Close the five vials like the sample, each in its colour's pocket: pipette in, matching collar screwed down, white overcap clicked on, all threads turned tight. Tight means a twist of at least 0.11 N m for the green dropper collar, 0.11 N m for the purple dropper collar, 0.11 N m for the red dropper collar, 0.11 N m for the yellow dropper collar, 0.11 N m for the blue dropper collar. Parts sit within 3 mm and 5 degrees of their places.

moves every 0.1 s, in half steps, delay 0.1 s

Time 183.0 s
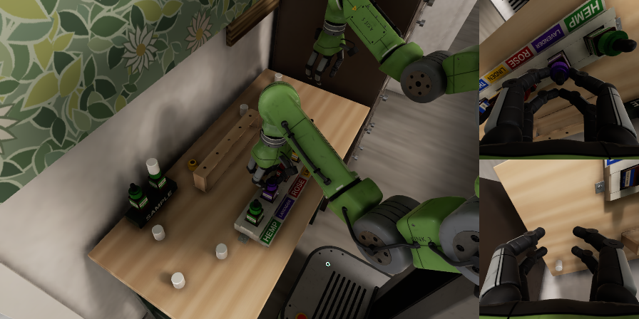C551 R569656463500600500425500434043t518471646i518530646m482529646r482471647e611611401 L522669372500600500410500457022t518519646i518481646m482495641r482506641e564617308

L510500501500562500500t500471486
L514498500500582500500m500522488
L516498499500594500500
L517498496502598499500
L514498493502598499500
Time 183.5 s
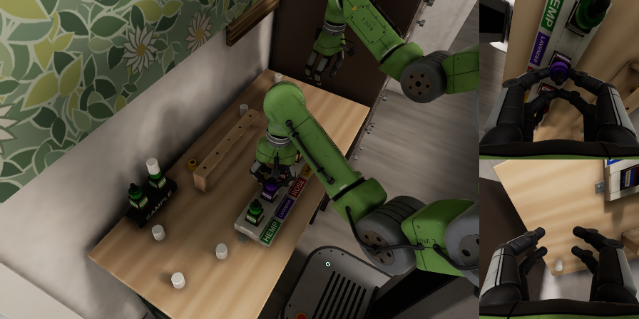C551 R569656463500600500425500434043t518471646i518530646m482529646r482471647e611611401 L525669372500600500403500523022t518518646i518481646m482495641r482505641e565616307

L515500490500596500500
L513500487500598500500
L510498486500598500500
L507498486500598500500
L506500484500598500500
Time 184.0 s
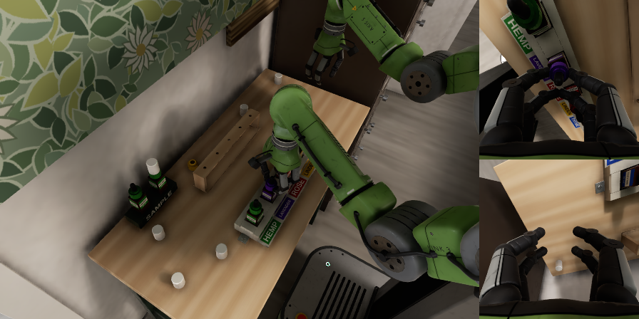C551 R569656463500600500425500434043t518471646i518530646m482529646r482471647e611611401 L528669370500600500458500591022t518518646i518481646m482496641r482505641e567614304

L503500483500588500500
L501498487500570500500
L499498491500546500500
L499498496500522500500
hold
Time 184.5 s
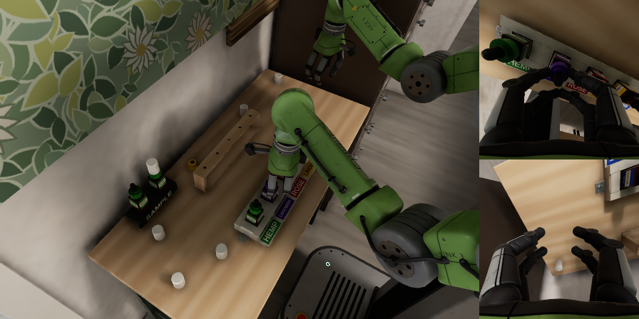C551 R569656463500600500425500434043t518471646i518530646m482529646r482471647e611611401 L528669367500600500519500598021t519518646i518481646m482496641r482505641e568612302

hold
L499498496502518499500
L500498493503532501500
L501500494501526502500
hold
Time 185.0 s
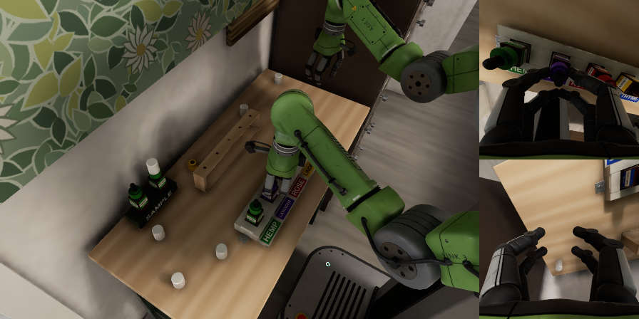C551 R569656463500600500425500434043t518471646i518530646m482529646r482471647e611611401 L528669367500600500532500595021t520518646i518481646m482496641r482505641e569612301

hold
Lt499479491i501531486m500517491r500482491
Lt500493497i500511496m500506497r500494497
Lt500501500i500500501m500499500r500501500
Li500499500
Lt499502500i500499500m500499500r500501500
L499494498t499502500i500498500m500498500r500502500
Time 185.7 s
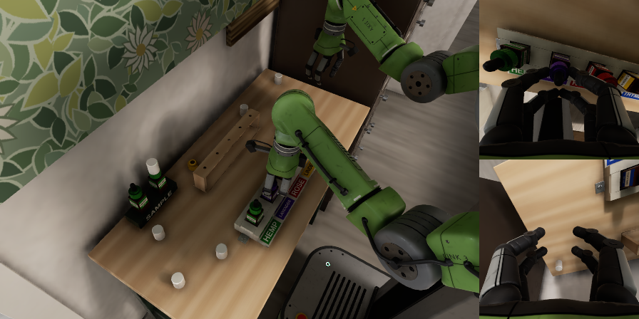C551 R569656463500600500425500434043t518471646i518530646m482529646r482471647e611611401 L528669366500600500534500594025t520520646i518479647m482494642r482507642e569612301

L499474498500498500500t499506500i500495499m500492501r500508501
L494454502499490498500t499509500i500491499m500483503r500516503
L471438514499466498500t499507500i500493500m500482504r500517504
L447434528499438496500t499503500i500497500m500486503r500513503
L428452541500414493500m500492502r500508502
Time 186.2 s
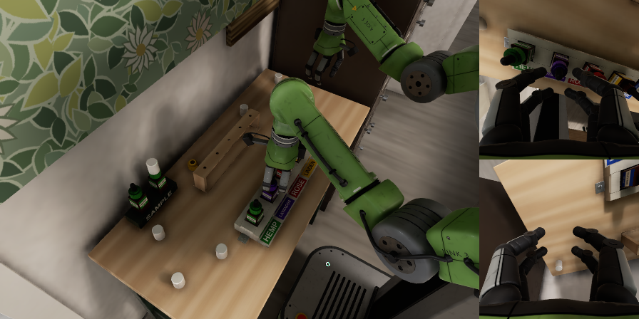C551 R569656463500600500425500434043t518471646i518530646m482529646r482471647e611611401 L525661368500600500524500597041t519529646i518471646m482480644r482520644e567610304

L417474545500400493500m500495501
L413492546501394494500
L415500545504394495500r500502501
L416506544505396497500
L415510542506394498500
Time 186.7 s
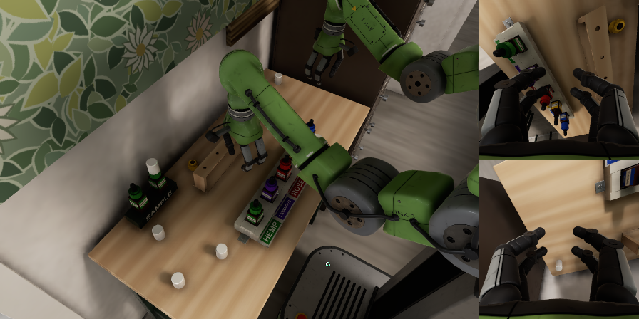C551 R568656463500600500425500434043t518471646i518530646m482529646r482471647e611611401 L504654380506600504439501579042t518529646i518471646m482472646r482528646e550608321

L416516544507394500500i500500501
L416522544509394499500
L417532545508394502500
L419544544508398504500
L428562540508408504500
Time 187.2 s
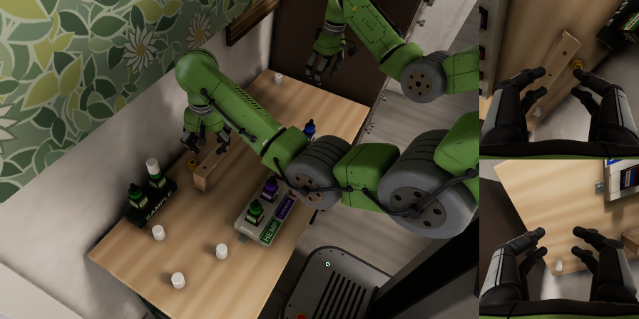C551 R569656463500600500425500434043t518471646i518530646m482529646r482471647e611611401 L481660392500599512400501493042t518529646i518471647m482471646r482529647e536607332

L443574533508424504500
L466572521506452506500
L487558509503476505500
L498534501
L502514499
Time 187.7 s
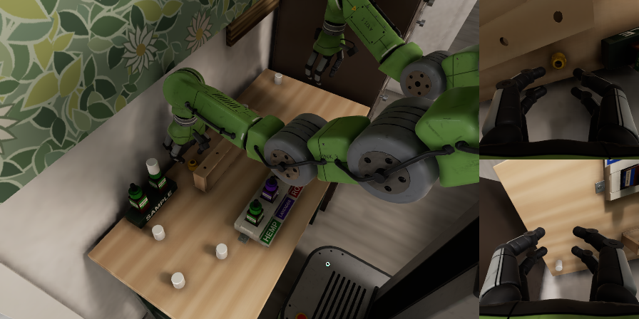C551 R569656463500600500425500434043t518471646i518530646m482529646r482471647e611611401 L467676400490599513421500439042t518529646i518471647m482471646r482529647e528602339

hold
hold
hold
L503514501
L504528499
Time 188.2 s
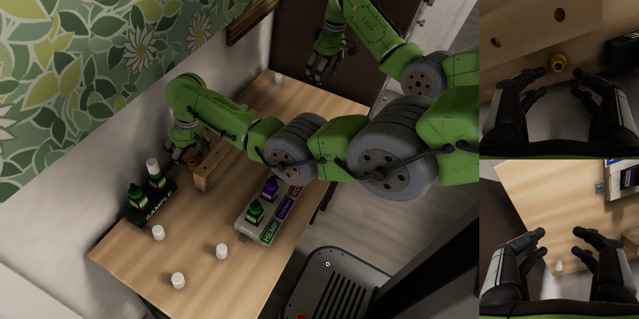C551 R569656463500600500425500434043t518471646i518530646m482529646r482471647e611611401 L467678400489599513421500439042t518529646i518471647m482471646r482529647e528602339

L503532498
L503530498
L502516499
hold
hold
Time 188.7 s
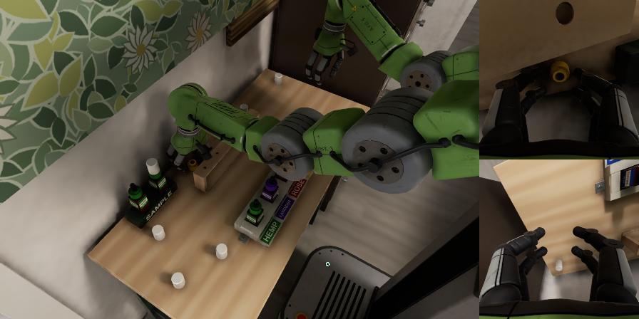C551 R569656463500600500425500434043t518471646i518530646m482529646r482471647e611611401 L467686401490599513421500439042t518529646i518471647m482471646r482529647e527601341

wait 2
L501500497t500498501i500503500m500502501r500497500
Lt500493501i500509500m500508501r500491500
Lt500495500i500505499m500505500r500495499
Lt500495499i500509498m500508498r500491498
Lt500489497i500517495m500516495r500483495
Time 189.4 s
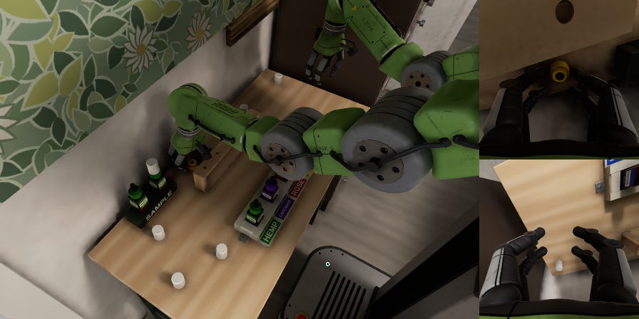C551 R569656463500600500425500434043t518471646i518530646m482529646r482471647e611611401 L467686401489599513421500439031t518524647i518477647m482477647r482523647e527601341

Lt500484494i500524491m500523491r500476491
Lt500485494
Lt500483494i500522492m500513495r500487495
L502492496
L503470498502498499500
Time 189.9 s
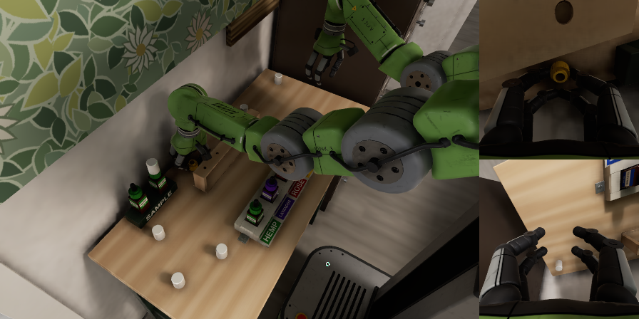C551 R569656463500600500425500434043t518471646i518530646m482529646r482471647e611611401 L467686401489599513421500439023t518520646i518482645m482493641r482505641e527601341

L508444497502494499500t500485495m500507497r500493497
L525414498500484500500t500487495i500520492m500505498r500495498
L547394498498470501500t500488496i500518493m500503499r500497499
L573396497500450500500t500489497i500516495m500502500r500499500
L596412496500434500500t500490497i500515495m500501500r500499500
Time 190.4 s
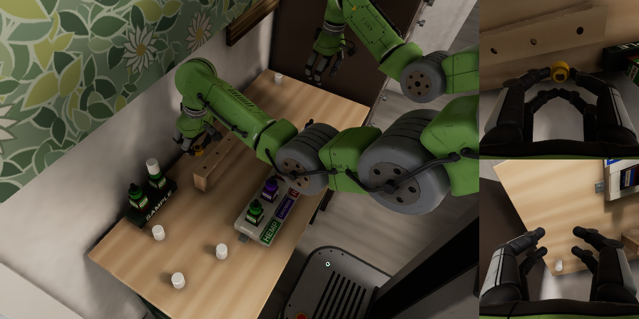C551 R569656463500600500425500434043t518471646i518530646m482529646r482471647e611611401 L474666400487598512432500427023t518520646i518481646m482493642r482506642e534606337

L613434497499424498500t500491497i500513495m500499500r500501500
L621450498499416498500t500492497i500512496m500498501r500502501
L627464499499412498500t500493498i500510497m500497501r500504501
L629476498499410498500t500494498i500509498m500496502
L632486496499408498500m500497501r500503501
